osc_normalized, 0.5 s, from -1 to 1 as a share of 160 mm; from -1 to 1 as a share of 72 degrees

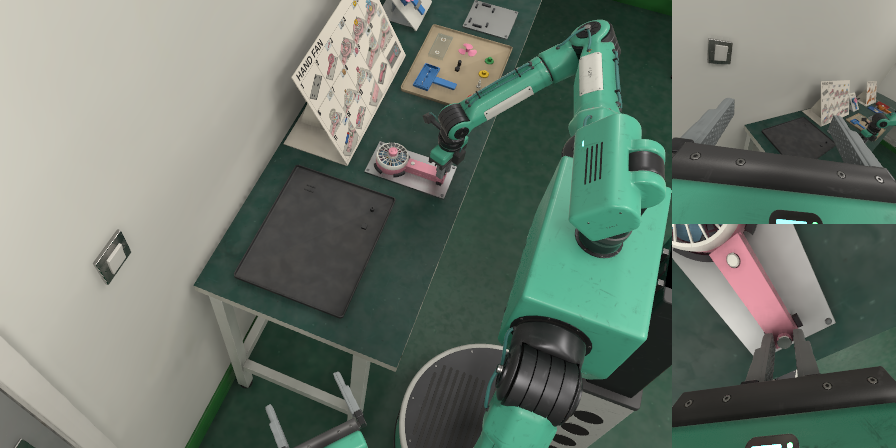R 390 -450 48, 0 0 -100, -34 -94 0, 22. L 417 417 476, 73 -68 -7, -67 -73 13, 110. Base. Camera 252 718 1526, 20 -50 -84, -92 -38 1

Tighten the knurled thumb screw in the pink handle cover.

[-0.002, -0.004, 0.001, 0.000, -0.002, -0.160, 0.80, 0.000, 0.000, 0.000, 0.000, 0.000, 0.000, -1.00, 0.000, 0.000, 0.000]
